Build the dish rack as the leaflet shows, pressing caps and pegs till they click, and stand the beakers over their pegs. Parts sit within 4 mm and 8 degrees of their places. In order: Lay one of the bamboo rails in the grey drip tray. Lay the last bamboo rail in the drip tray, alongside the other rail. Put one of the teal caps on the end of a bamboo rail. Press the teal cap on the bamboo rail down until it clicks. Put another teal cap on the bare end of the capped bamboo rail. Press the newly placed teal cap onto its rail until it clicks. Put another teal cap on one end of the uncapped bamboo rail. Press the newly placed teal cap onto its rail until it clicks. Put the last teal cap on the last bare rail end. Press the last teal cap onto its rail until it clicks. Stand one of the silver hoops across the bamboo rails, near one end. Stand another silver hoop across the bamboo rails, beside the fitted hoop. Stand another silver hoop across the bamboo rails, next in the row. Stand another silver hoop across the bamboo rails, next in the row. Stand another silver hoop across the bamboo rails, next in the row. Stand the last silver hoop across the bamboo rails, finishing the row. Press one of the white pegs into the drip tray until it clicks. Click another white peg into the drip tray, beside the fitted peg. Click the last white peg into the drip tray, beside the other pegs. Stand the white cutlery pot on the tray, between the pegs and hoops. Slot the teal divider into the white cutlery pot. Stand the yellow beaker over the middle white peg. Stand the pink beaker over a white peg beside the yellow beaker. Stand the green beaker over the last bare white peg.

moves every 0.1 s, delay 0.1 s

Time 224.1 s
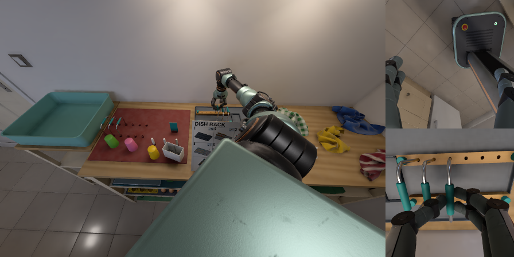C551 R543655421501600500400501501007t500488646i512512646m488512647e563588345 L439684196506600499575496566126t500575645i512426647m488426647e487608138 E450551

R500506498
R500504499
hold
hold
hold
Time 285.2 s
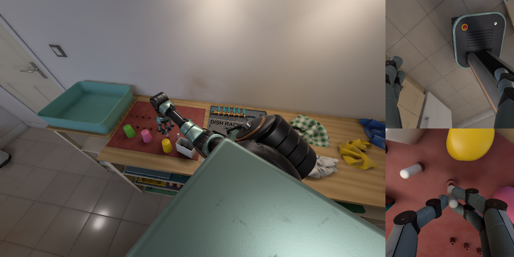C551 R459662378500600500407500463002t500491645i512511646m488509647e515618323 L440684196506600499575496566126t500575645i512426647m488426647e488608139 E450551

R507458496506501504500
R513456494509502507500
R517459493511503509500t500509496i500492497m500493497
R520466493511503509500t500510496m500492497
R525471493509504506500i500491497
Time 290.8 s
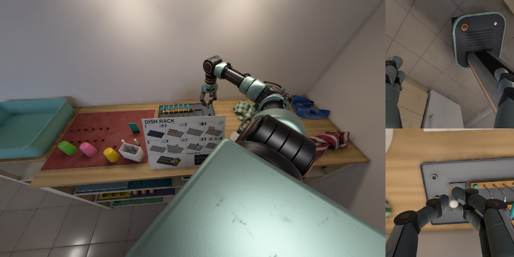C551 R524635408498600501400498492001t500492645i512511647m488509647e573578344 L439684196506600499575496566126t500575645i512426647m488426647e487608139 E450551

R521543508500499500500
R513547504500499500500t500508496i500493497m500492496
R507545502t500509496i500492497m500491496
R502534500t500510496
R499523499
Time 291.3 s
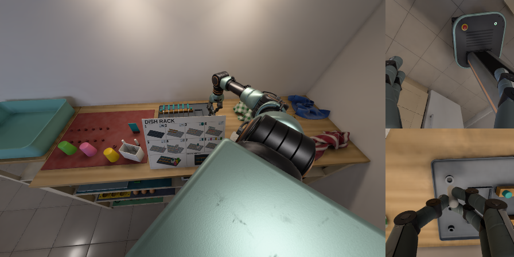C551 R535657412497600499401497489001t500492645i512511646m488508646e570588341 L439684196506600499575496566126t500575645i512426647m488426647e487608138 E450551

R499511498m500492497
Rt500510495
hold
Rt500508496i500493497m500493497
Rt500507497i500494498m500494498
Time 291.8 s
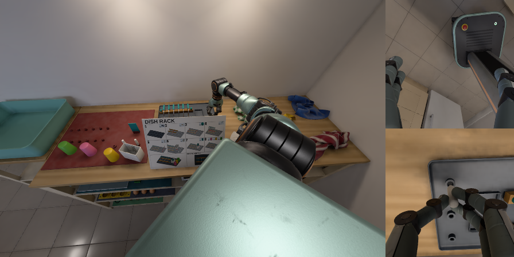C551 R535664412497600500401497489000t500492645i512511647m488508647e567592341 L439684196506600499575496566126t500575645i512426647m488426647e487608139 E450551

R500499499
R500500499
R501502499500500502500
R502504499501500503500
R502505498
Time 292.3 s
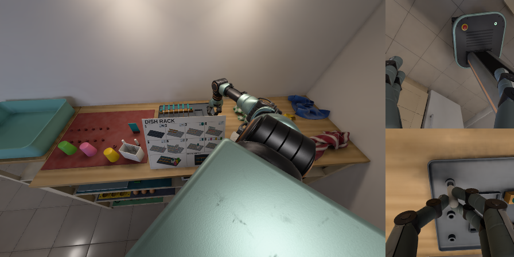C551 R535665412496600500401496489001t500492645i512511647m488508647e568592340 L439684196506600499575496566126t500575645i512426647m488426647e487608139 E450551

R500505498500500501500
R499506498
R499504499
hold
Rt500508496m500493497
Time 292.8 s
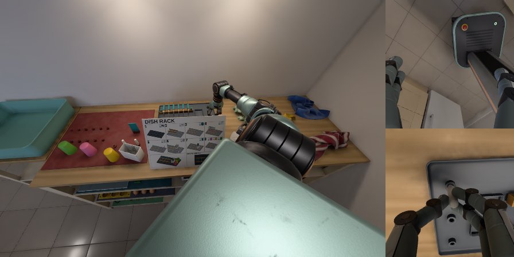C551 R535668412494600500401494489001t500492645i512511647m488508647e567593340 L439684196506600499575496566126t500575645i512426647m488426647e487608139 E450551

Rt500509496i500493497
Rt500510495i500492496m500492496
R500501499t500513494i500489496m500489495
R500504499t500514493i500489495
R500506499t500512494i500490496m500490496
R500507499t500514493i500489495m500489495
R500508499
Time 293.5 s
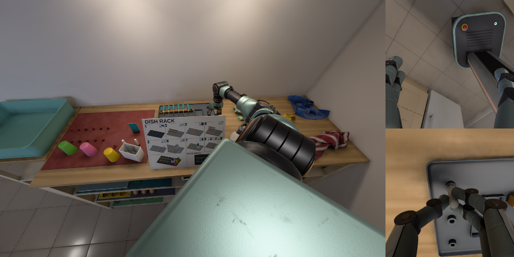C551 R535669413494600500401494489000t500492645i512510646m488508646e567594340 L439684196506600500575496566126t500575645i512426647m488426647e487608139 E450551

R500509499
R500509499
hold
R500505499
hold
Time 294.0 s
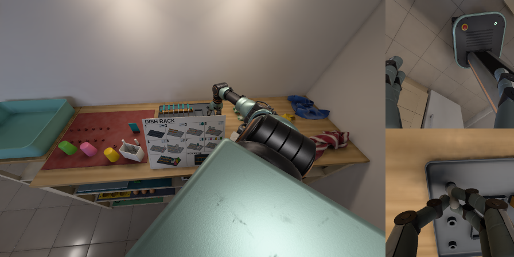C551 R535671413494600500401494489000t500493644i512510646m488507646e565595340 L439684197506600500575496566126t500575645i512426647m488426647e487608139 E450551

hold
R500502499
R500500499
R500500499
hold
hold
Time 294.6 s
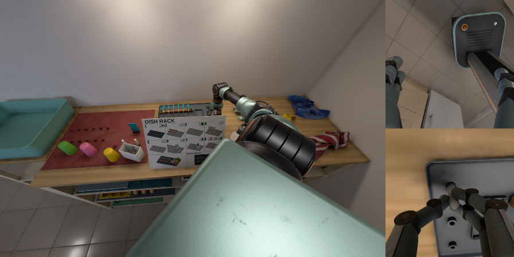C551 R535670412494600500401494489000t500493644i512510646m488507646e566595340 L439684196506600499575496566126t500575645i512426647m488426647e487608139 E450551

Rt500512494i500489496
Rt500508496i500493497m500494497
Rt500499499i500499499m500501499
Rt500492501i500503501m500506501
Rt500492501i500504501m500507501
Rt500492501i500504501m500508501
R500499499t500496501i500503501m500507501
Rt500499501
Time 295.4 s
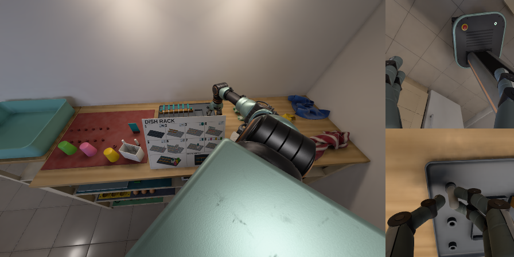C551 R535671412494600500401494489013t500484645i512514647m488514646e566595339 L439684196506600499575496566126t500575645i512426647m488426647e487608139 E450551

Rt500501500m500500501
Ri500499500m500498500
hold
Rt500505500i500495500m500495500
Ri500494500m500494500
Rt500505500m500494500
Rt500505500i500500499m500494499
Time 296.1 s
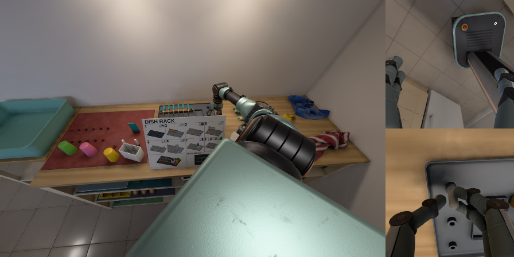C551 R535671412494600500401494489008t500487646i512513647m488513647e566595339 L439684196506600499575496566126t500575645i512426647m488426647e487608139 E450551

Rt500503500m500499499
Rt500501499i500497499m500498499
Ri500495499
hold
Ri500497499
hold
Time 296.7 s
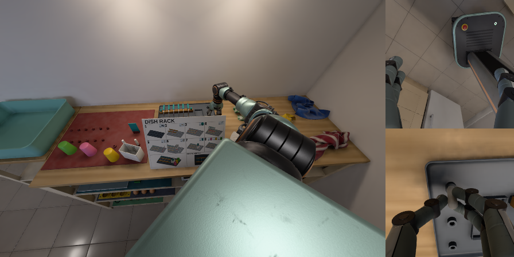C551 R535671412494600500401494489005t500489645i512511647m488510647e566595340 L439684196506600499575496566126t500575645i512426647m488426647e487608139 E450551

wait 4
R501498498
hold
hold
hold
R500496499
R500493499
